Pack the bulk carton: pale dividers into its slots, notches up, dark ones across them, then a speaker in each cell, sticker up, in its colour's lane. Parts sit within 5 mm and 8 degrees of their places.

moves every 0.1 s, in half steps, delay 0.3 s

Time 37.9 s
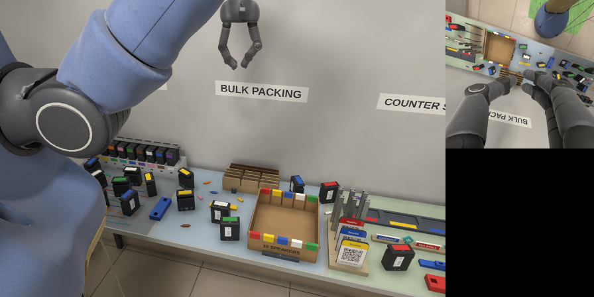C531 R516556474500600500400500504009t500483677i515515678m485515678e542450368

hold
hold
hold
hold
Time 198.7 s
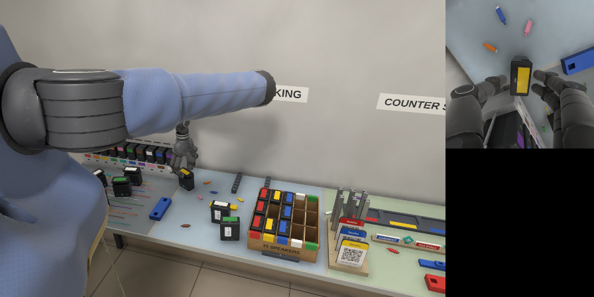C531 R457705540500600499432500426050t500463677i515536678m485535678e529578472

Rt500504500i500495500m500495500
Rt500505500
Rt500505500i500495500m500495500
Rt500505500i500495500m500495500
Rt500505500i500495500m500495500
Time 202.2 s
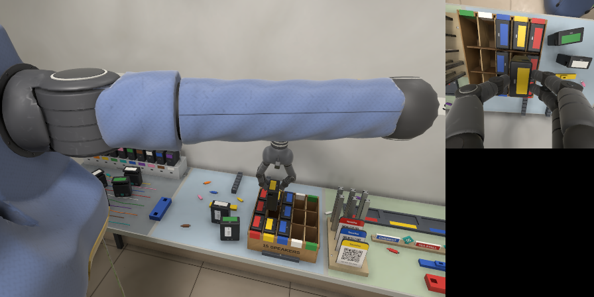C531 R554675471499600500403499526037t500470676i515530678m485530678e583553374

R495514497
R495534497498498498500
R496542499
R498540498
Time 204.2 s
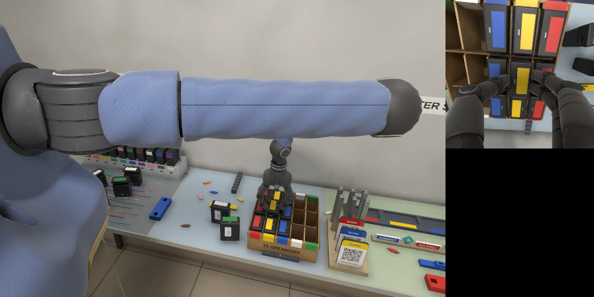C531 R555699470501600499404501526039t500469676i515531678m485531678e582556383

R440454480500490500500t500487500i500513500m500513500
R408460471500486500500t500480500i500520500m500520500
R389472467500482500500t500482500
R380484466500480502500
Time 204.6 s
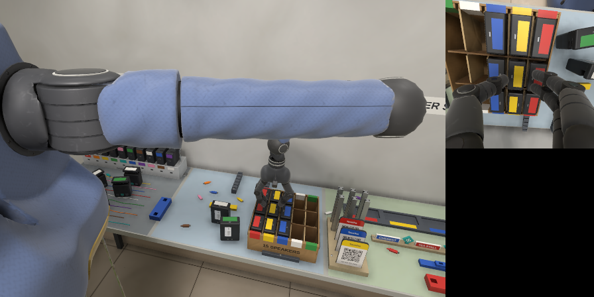C531 R551693469501600499403501524047t500465677i515534678m485534678e582555381

R382496466500480502500
R389500467500482502500m500502500e491508542
R412500473498486500500
R440498482500490502500
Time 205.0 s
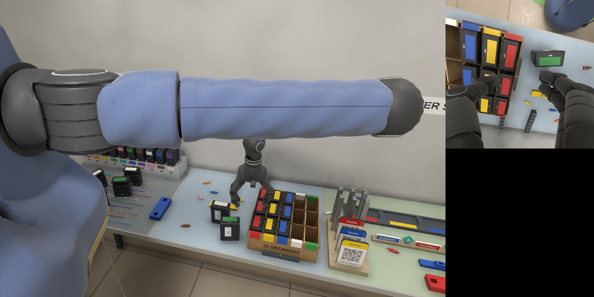C531 R524689462501600500400501509084t500446677i515553678m485552678e582556384

R470498489500494502500
R489498494
hold
hold
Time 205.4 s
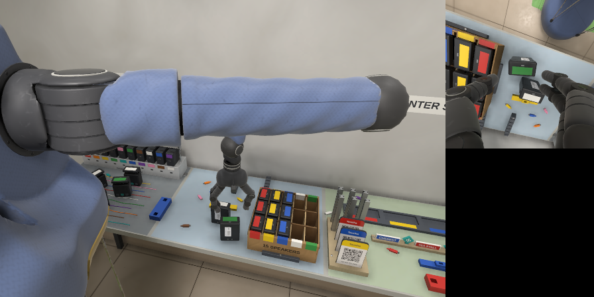C531 R511689458500600500400500501085t500445677i515553678m485553678e581557390

R499518496500502500500
R497542494
R497556492500502500500
R497558494
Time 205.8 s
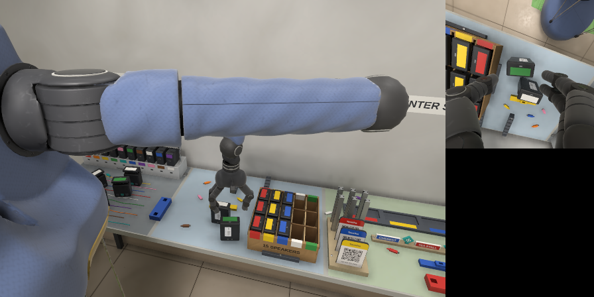C531 R510691458500600500400500501085t500445677i515553678m485553678e580558391

R499548496
R499530496
R497512496
hold
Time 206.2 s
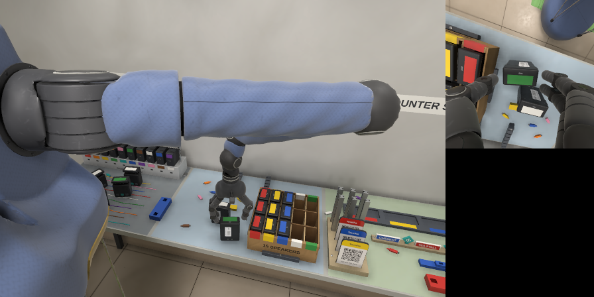C531 R510703457500600500400500502085t500445677i515553678m485553678e579562395

hold
R498498498
hold
hold
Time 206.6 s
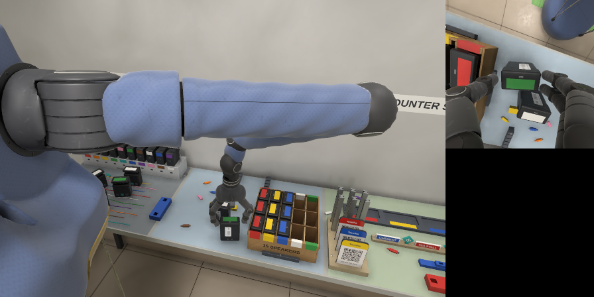C531 R510705457500600500400500502085t500445677i515553678m485553678e579563396

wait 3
Rt500505500i500495500m500495500
hold
R498498498t500505500i500495500
Rt500505500i500501500m500495500
Rt500505500i500501500m500495500
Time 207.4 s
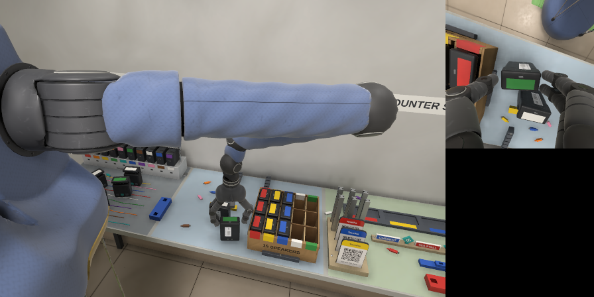C531 R510706457500600500400500502084t500446677i515552678m485553678e579563396

Rt500501500i500499500m500499500
Rt500504499i500495499m500497499
Rt500509499i500492499m500493499
Rt500512498i500490499m500490499
hold
R498484498t500513498i500490499m500489499
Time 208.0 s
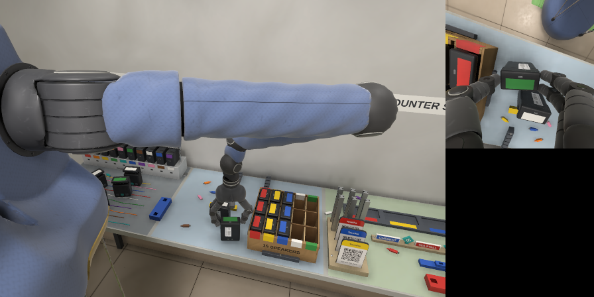C531 R510706457500600500400500502074t500452676i515548678m485548678e579563396

R499464496e504482487
R502436498
R506408499
R518390499500496500500
R536388498498494498500
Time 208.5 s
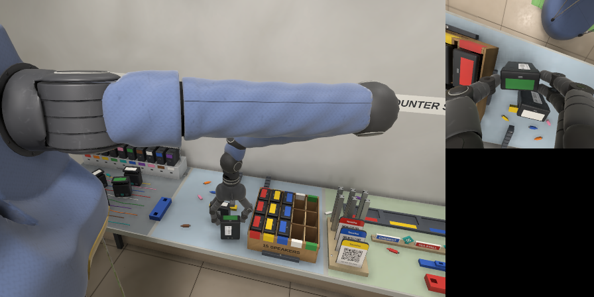C531 R510703457500600500400500502073t500452676i515548678m485548678e579561395

R561402501498492498500
R586426503498488498500
R605454506500482500500
R615480506500476500500
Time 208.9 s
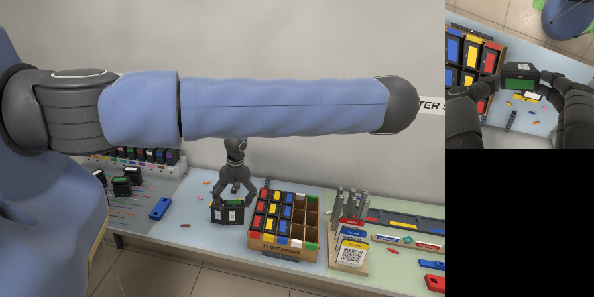C531 R516678457500600500400500498073t500452676i515548678m485548678e582554379

R619494506500466498500
R618502504499456496500
R616504504501446496500
R610504503502438498500
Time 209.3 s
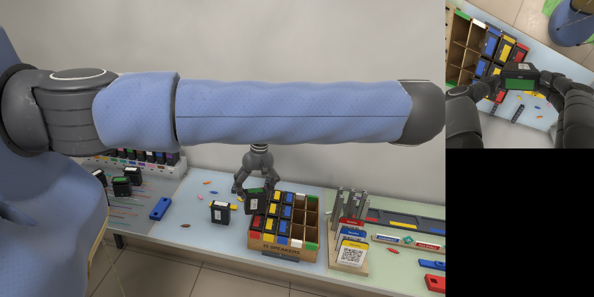C531 R537671458499600500401499486073t500452676i515548678m485548678e583552367

R606504504502432498500
R598506503502430498500
R592506504502430498500
R586506503502432498500
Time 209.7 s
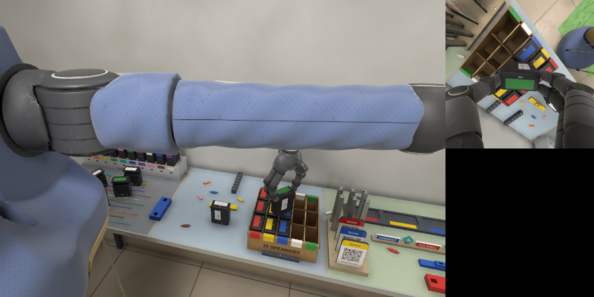C531 R563672459499600500414499449073t500452676i515548678m485548678e583551359

R573506501501440496500
R553502501501456496500
R531498501502474498500
R510496500502488498500
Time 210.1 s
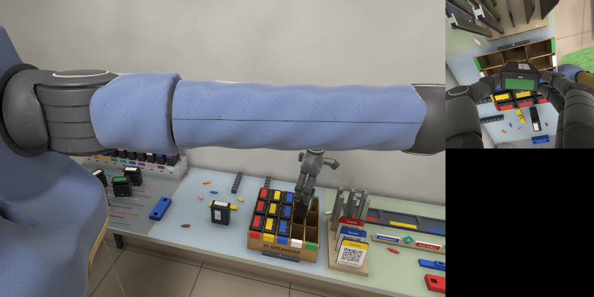C531 R586675460499600499457499410073t500452676i515548678m485548678e583550359

R500496498
hold
hold
R493516497
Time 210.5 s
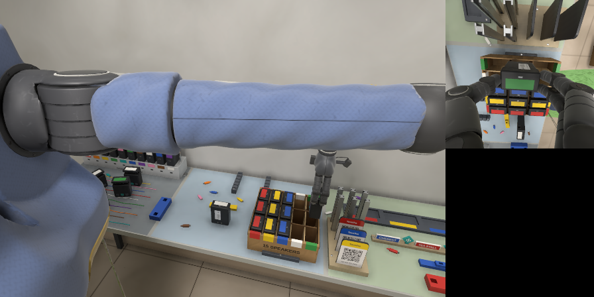C531 R592676460500600500473500404073t500452676i515548678m485548678e583550359

R491538495
R491544497
R495544497
R498552498
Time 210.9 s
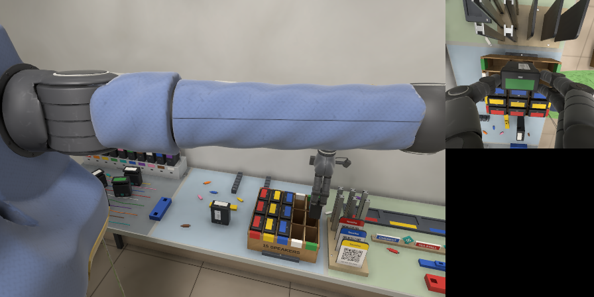C531 R592679460500600500473500404073t500452676i515548678m485548678e583551360

R497562496
R498562498
R498556498
R497540496
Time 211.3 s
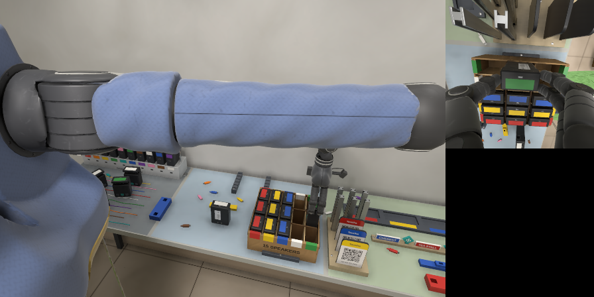C531 R591691460500600500473500404073t500452676i515548678m485548678e583553365

R496524499
R497508496
hold
hold
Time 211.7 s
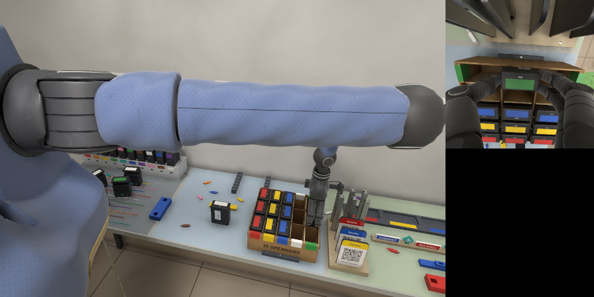C531 R591703460500600500473500404073t500452676i515548678m485548678e583555370

hold
hold
hold
Rt500506500i500495500m500495500
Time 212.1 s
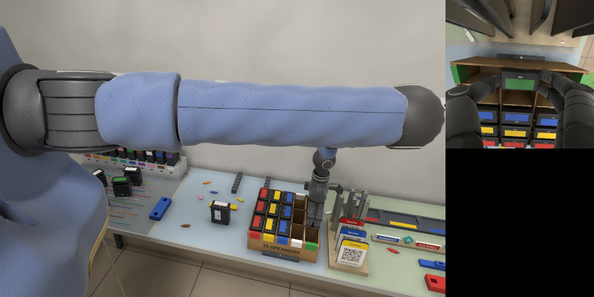C531 R591704460501600500473500404073t500452676i515548678m485548678e583555370

Rt500499500i500499500m500499500
Rt500498500i500502500m500501500
Rt500498500i500503500m500503500
Rt500497500i500504500m500504500
Rt500495500i500504500m500505500
Rt500495500
Rt500497500m500502500
Rt500499500
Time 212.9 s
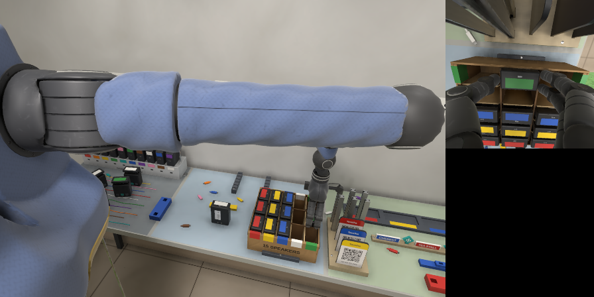C531 R591704460501600500473500404079t500449677i515551678m485550678e583555370

hold
R496486499t500501500
R492466499500498500500
R472448505500486500500
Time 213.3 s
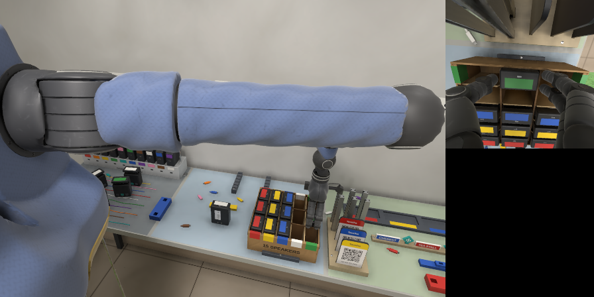C531 R591704460501600500473500404086t500444677i515553678m485553678e583555370

R441438510500470500500
R414442517500458500500
R394458521498450500500
R386478522498444500500
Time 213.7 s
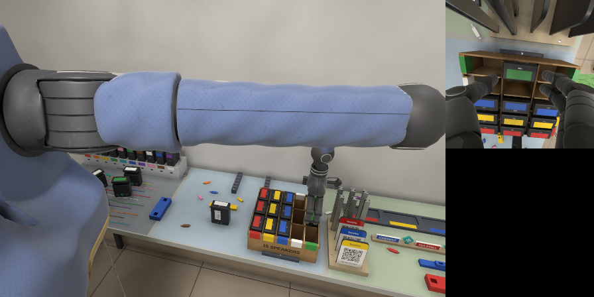C531 R585694461501600500484501401085t500445677i515553678m485553678e583553366

R382490523498442500500
R382494523500442500500
R382498523500442500500e498510557
R382498521500442502500
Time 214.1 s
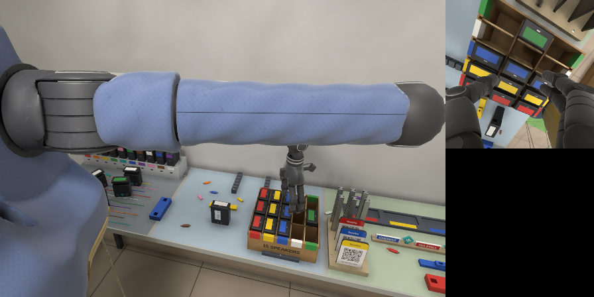C531 R561689466501600500525500403085t500445677i515553678m485553678e583555372

R372496524500436502500
R374500522498438500500
R382500523498442500500
R384498522500444502500
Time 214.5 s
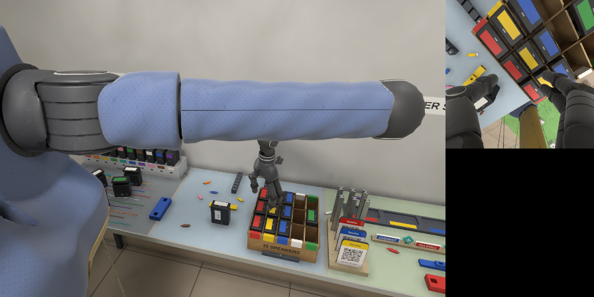C531 R536689472501600500565500424085t500445677i515553678m485553678e581557385

R390498519500446502500
R407498514500454500500e478514571
R429498512500466500500e481508556
R459498507500480502500e489506528
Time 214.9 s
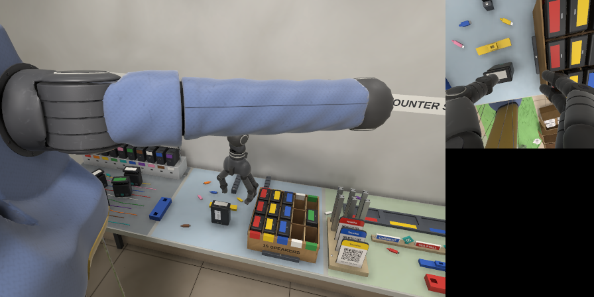C531 R514689477500600500589500454085t500445677i515553678m485553678e578561399

R482496501500492502500e497502507
hold
hold
hold
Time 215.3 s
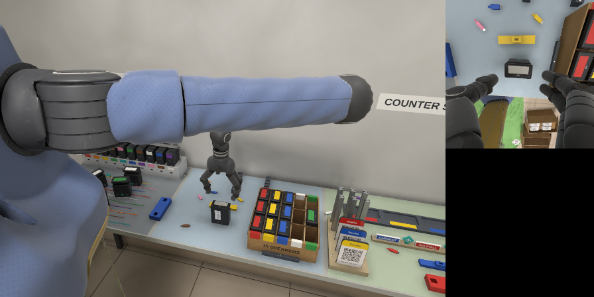C531 R501689479500600500597500475085t500445677i515553678m485553678e574563412

R496520499
R492544499
R492558499500502500500
R494558499
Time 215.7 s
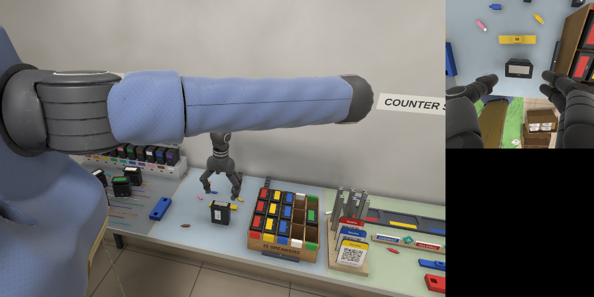C531 R501691479500600500597500475085t500445677i515553678m485553678e574564413

R498546498
R497530496
R497514496
hold
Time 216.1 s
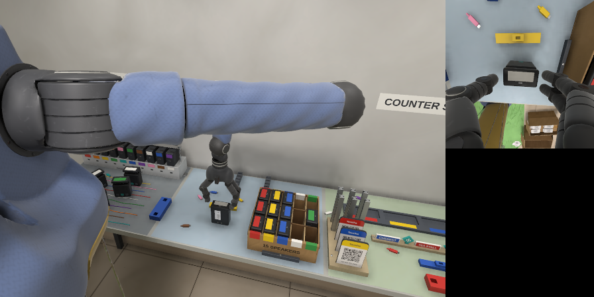C531 R500704480500600499597500474085t500445677i515553678m485553678e572569416

R498496498
hold
Rt500504500i500496500m500496500
Rt500505500i500495500m500495500
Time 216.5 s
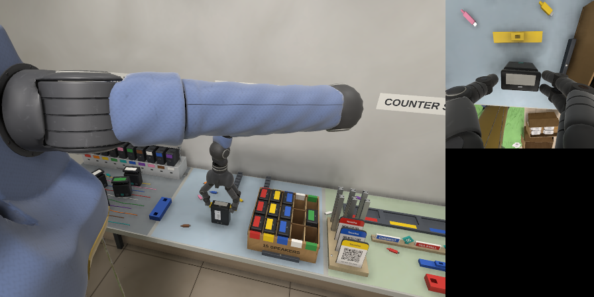C531 R500706479500600500597500474085t500445677i515553678m485553678e572570416

Rt500505500i500495500
Rt500505500i500495500m500495500
Rt500505500i500495500m500495500
Rt500501500i500499500m500499500
Rt500505500i500497500m500497500
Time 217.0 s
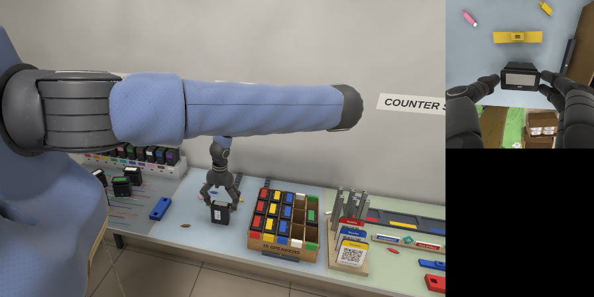C531 R500706480500600500597500474076t500450677i515549678m485549678e572570416

Rt500510499i500493499m500493499
R498492498t500513498i500490499m500491499
R498476498
R502454498t500513498i500489499m500489499
R511424494500506500500e514462475
R523402492500516500500
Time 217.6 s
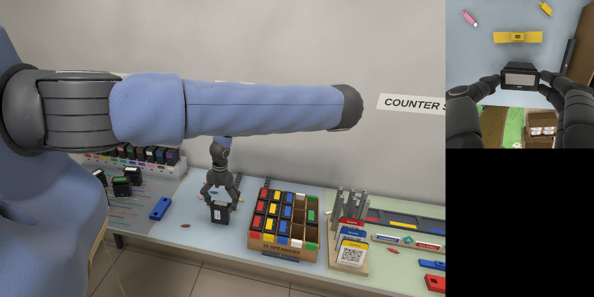C531 R500705479500600500597500474073t500452677i515548678m485548678e572570416

R547402490500530498500
R572414483498542498500
R592434480498552500500
R604456480500560500500
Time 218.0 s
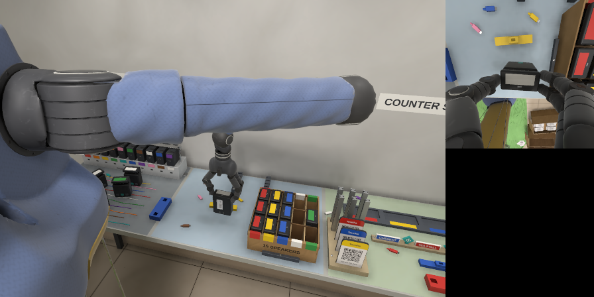C531 R506686478500600501593500462073t500452677i515548678m485548678e576561407

R612476478500564500500
R614488478500566500500
R614494476498566498500
R614494476500566498500
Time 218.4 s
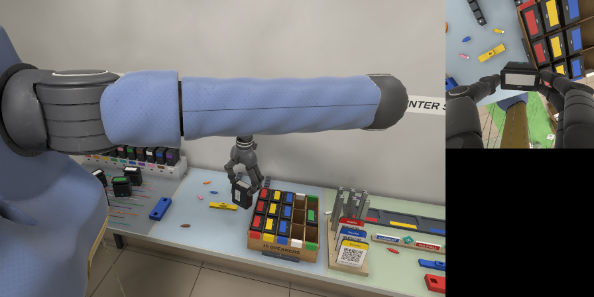C531 R529676474500600500568501426073t500452677i515548678m485548678e581556387

R612494478500566498500
R612496476500566500500
R610496477500564500500
R602494478500558498500
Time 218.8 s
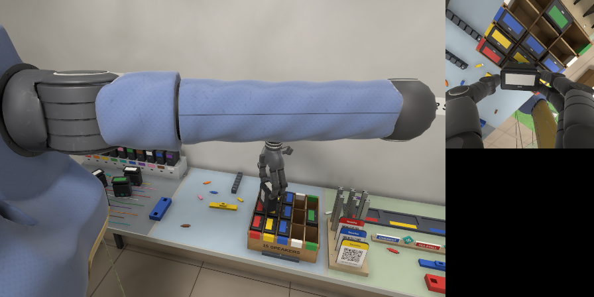C531 R554676469500600500523500403073t500452677i515548678m485548678e583553372

R578494484500546498500
R549496489502530498500
R523496494502514498500
R506494497500504498500
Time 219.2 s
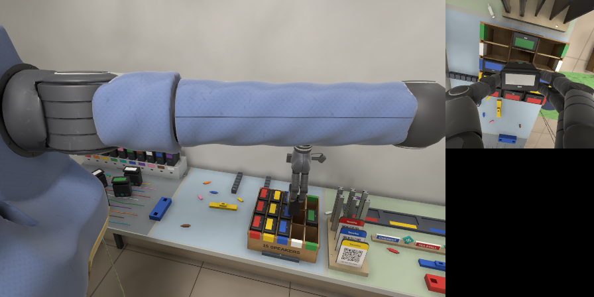C531 R576676464499600499479499402073t500452677i515548678m485548678e583551364

R498494498
hold
R496498499
R493516497
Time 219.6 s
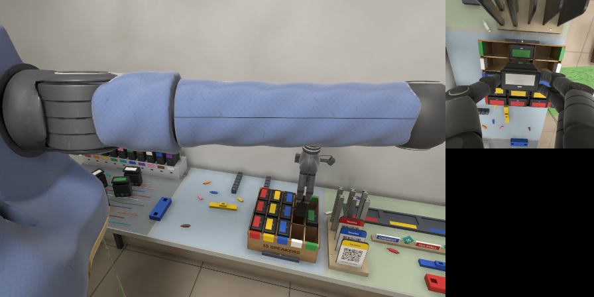C531 R580676464500600500473500404073t500452677i515548678m485548678e583551363

R493536495500500498500
R495544495
R495544497
R496554499
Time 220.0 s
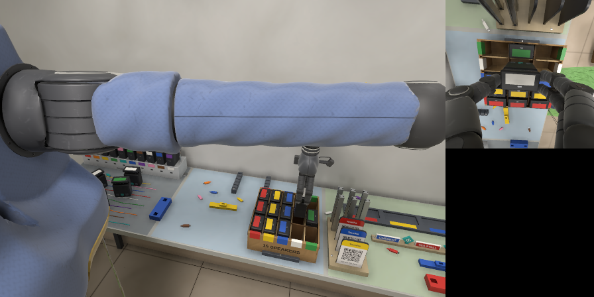C531 R579680464500600499473500404073t500452677i515548678m485548678e583551365

R497564496
R497566496
R497558496
R498542498
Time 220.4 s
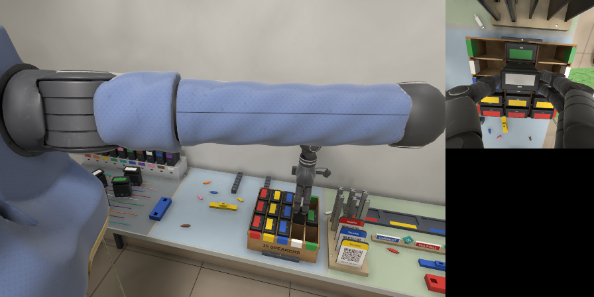C531 R579693464501600499473499404073t500452677i515548678m485548678e583554369

R498524498
R497508496
hold
hold
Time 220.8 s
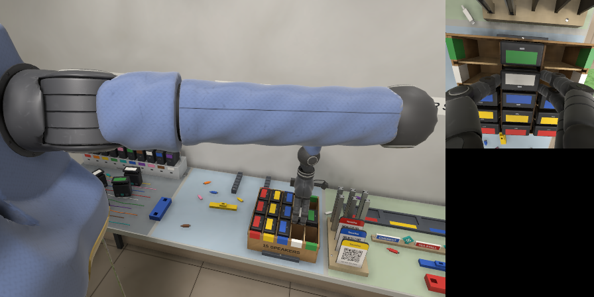C531 R579704464501600499473499404073t500452677i515548678m485548678e583557374

hold
R498498498t500509499i500492499m500492499
Rt500503500i500497500m500497500
Rt500499500i500501500m500501500
Rt500498500i500502500m500502500
